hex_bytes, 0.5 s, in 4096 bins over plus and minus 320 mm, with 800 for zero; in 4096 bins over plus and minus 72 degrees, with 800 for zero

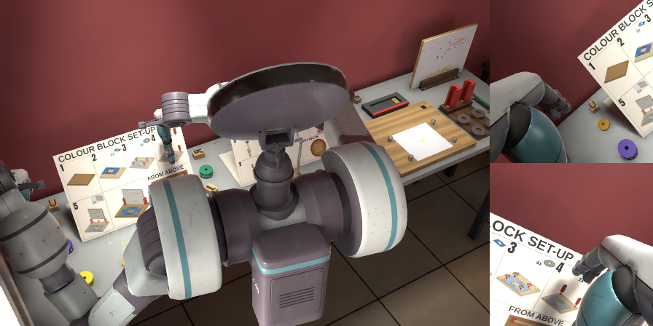R -220 1190 1314, 0 100 0, -28 0 96, 119, tips 21 -14 152, 30 130 154, 6 130 155. L -580 1181 1032, 0 100 0, 28 0 -96, 119, tips 21 13 152, 30 -130 154, 6 -130 154. Base. Camera 1467, 1 70 72, 100 -2 0

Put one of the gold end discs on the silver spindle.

8008008008008008000008008008008008008008008008008008008008008008000008008008008008008008008008007F7715816
